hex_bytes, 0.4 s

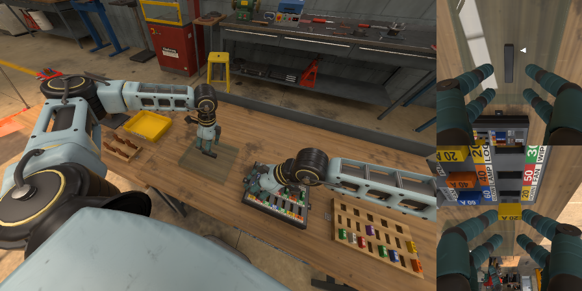R 121 494 207, -41 89 18, -41 0 -91, 26, tips 18 -20 131, 19 22 131, -19 18 130, -19 -17 130. L -36 474 365, 0 100 0, 42 0 91, 38, tips 19 27 131, 19 -27 131, -19 -27 131, -19 27 131. Base. Camera 586, 0 79 61, 100 0 0

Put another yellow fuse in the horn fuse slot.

8078027FC800800800E5A8007F180180081180C8008008008007F27FE7F67FE7FD800800800A93800800800800800800800800800800800800800800800
